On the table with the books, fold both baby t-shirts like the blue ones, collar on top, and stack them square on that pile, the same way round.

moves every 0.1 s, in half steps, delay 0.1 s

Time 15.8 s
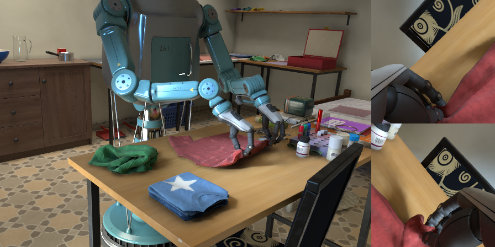C516 R549594512506600496583492444000t516544621i522557624m504554623e455551543 L584598555505600495434507575000t514456622i526448625m503446625e555559648

R479478523495510493500 L493488510494500495500
R476480526495510493500 L492488512492500494500
R475480528493512492500 L489488513492500494500
R474482530493512492500e470518519 L489488513493500492500
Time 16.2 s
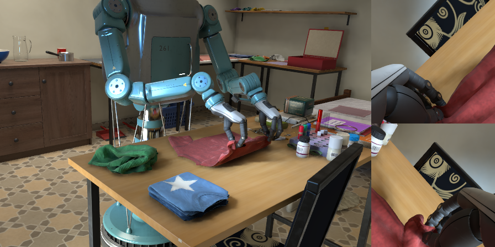C516 R543589518512599491577485438000t516544621i522557624m504554623e447557548 L582595558510599489435515574000t514456622i526448625m503446625e553561654

R474482530493512492500 L489490513493500492500
R477484529495510493500 L490490511492500494500
R479488525494510495500 L491492509494500495500
R485492517 L495496506496500496500
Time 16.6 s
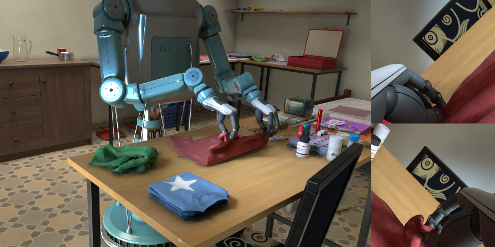C516 R539585523517597485571477433000t516544621i522557624m504554623e442560552 L581593560514598484435522573000t514456622i526448625m503446625e551562658

R492496512496504498500 L497498505497500496500
R497496505498502499500
hold
R500500500 L500500500
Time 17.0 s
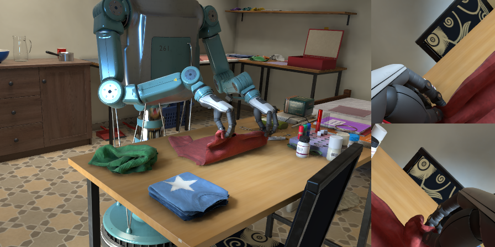C516 R537584525517597483569476432000t516544621i522557624m504554623e441561554 L580593560516597482436524573000t514456622i526448625m503446625e550562659

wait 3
R496502504498502499500 L497500501498500499500
R491506509499504497500 L496502504496500498500
R487510518497508496500 L494504508495500497500
R483512521496510496500 L493506510496500496500
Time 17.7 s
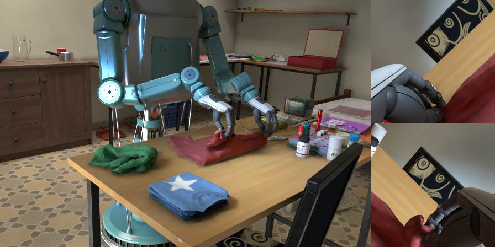C516 R536585526518597482568475431000t516544621i522556624m504554623e439562556 L580593561517597481436525573000t514456622i526448625m503446625e549563661

R479516525494510495500 L490508511494500495500
R478516527492512494500 L487508512494500495500
R478518527492512494500 L489508513494500495500
R481520524494510495500 L490508511494500495500
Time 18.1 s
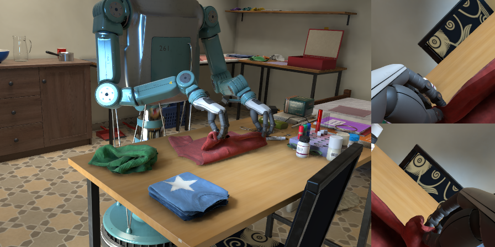C516 R532588531520595476561469427000t516544621i522556624m504554624e435565564 L578594563520595477437531571000t514456622i526448625m503446625e546564665

R483522521494510495500 L490510511494500495500e492502521
R483524521493510496500 L490512511494500495500
R483528521493510496500 L492516512494500495500
R484530519495510497500e485502521 L492518512494500495500
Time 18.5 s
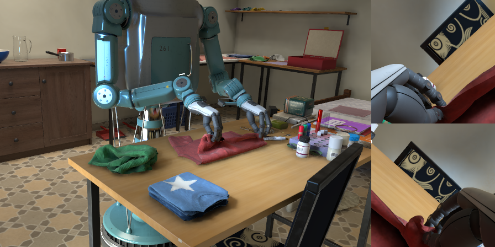C516 R528593535521593470554463424000t516544621i522556624m504554624e431566570 L576596565524593472438537570000t514456622i526448625m503446625e544564669

R485530517496508496500 L493516510496500496500
R486526515495508497500 L494514508496500496500
R489520513496506498500 L495512506
R494514508 L496508504498500499500
